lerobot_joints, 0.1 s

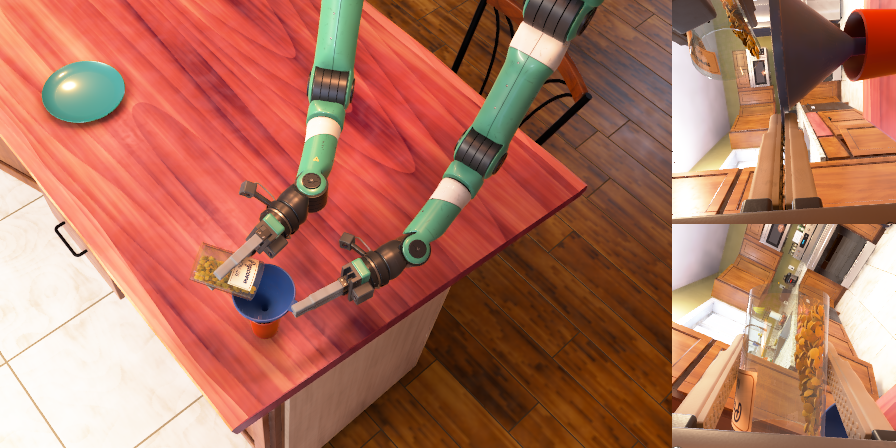R joints -19 26 65 -90 -32 -21, 616 -118 230, 98 -21 2, -5 -34 -94, 68. L joints -9 21 58 115 -24 -27, 570 17 159, 86 -51 0, 0 0 -100, 1. Torso joints 421. Base. Camera 1049 264 1355, -48 -19 -86, -47 88 6
{"right_j1.pos": -19.4, "right_j2.pos": 26.5, "right_j3.pos": 65.4, "right_j4.pos": -89.5, "right_j5.pos": -31.6, "right_j6.pos": -21.2, "right_grip.pos": 85, "left_j1.pos": -9.0, "left_j2.pos": 21.5, "left_j3.pos": 57.6, "left_j4.pos": 114.7, "left_j5.pos": -24.3, "left_j6.pos": -26.8, "left_grip.pos": 2, "t1.pos": 420.5, "forward.pos": 0.0, "left.pos": 0.0, "turn_left.pos": 0.0}

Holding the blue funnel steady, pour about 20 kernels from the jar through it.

{"right_j1.pos": -18.1, "right_j2.pos": 26.3, "right_j3.pos": 68.7, "right_j4.pos": -74.9, "right_j5.pos": -31.3, "right_j6.pos": -27.0, "right_grip.pos": 73, "left_j1.pos": -9.0, "left_j2.pos": 21.5, "left_j3.pos": 57.6, "left_j4.pos": 114.8, "left_j5.pos": -24.3, "left_j6.pos": -26.8, "left_grip.pos": 0, "t1.pos": 420.6, "forward.pos": 0.0, "left.pos": 0.2, "turn_left.pos": 0.0}
